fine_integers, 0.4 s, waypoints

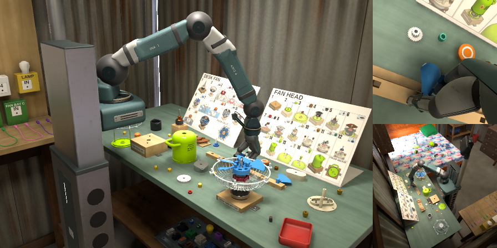R 431 -298 22, -58 18 -80, 76 -24 -60, 0, tips 43 33 123, 20 41 116, 5 40 64. Base. Camera -470 -1103 615, 58 74 -33, 79 -62 0
43120,-29773,2188,-20733,-15234,5104,0,4325,3330,12329,2019,4140,11601,549,4041,6411,0,0,0

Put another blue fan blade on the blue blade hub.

43121,-29795,2154,-20625,-15362,5154,0,4327,3718,12230,2016,4107,11586,553,3978,6404,49,-2,7
